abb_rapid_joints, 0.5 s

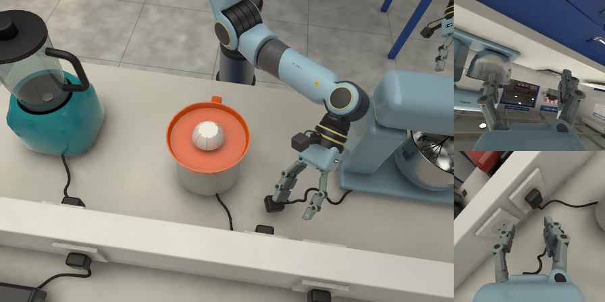R joints 31 -4 71 -49 -81 -88, 611 -366 103, 31 -69 -65, -94 -11 -33, 56. L joints 12 20 90 55 -56 -27, 592 257 99, 68 -48 -55, 43 87 -23, 104. Torso joints 555. Camera 705 -648 739, -38 34 -86, 61 79 5
T_ROB_R: MoveAbsJ [31.1,-4.1,71.0,-48.8,-81.0,-88.1], vmax, fine, tool0;
T_ROB_R: g_MoveTo 55.6;
T_ROB_L: MoveAbsJ [12.4,19.6,90.0,55.0,-56.1,-27.0], vmax, fine, tool0;
T_ROB_L: g_MoveTo 104.0;
Set_torso [555.0];

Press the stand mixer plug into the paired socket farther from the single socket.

T_ROB_R: MoveAbsJ [33.1,2.0,73.7,-27.1,-93.4,-82.7], vmax, fine, tool0;
